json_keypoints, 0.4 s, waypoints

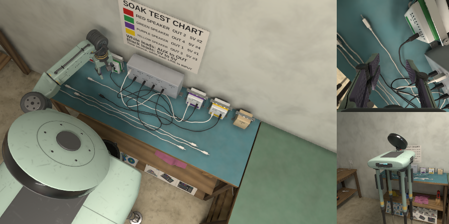R 643 276 128, 2 2 -100, 85 -53 1, 52. Base. Camera 87 -270 1225, 41 13 -90, 44 -90 7
{"arm": {"points": [640.3, 273.4, 247.7, 612.5, 294.9, 127.5, 673.6, 257.1, 128.1]}, "base": [0.0, 0.0, 0.000]}

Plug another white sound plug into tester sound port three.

{"arm": {"points": [625.0, 356.6, 200.0, 589.3, 362.8, 80.1, 661.0, 357.9, 80.1]}}
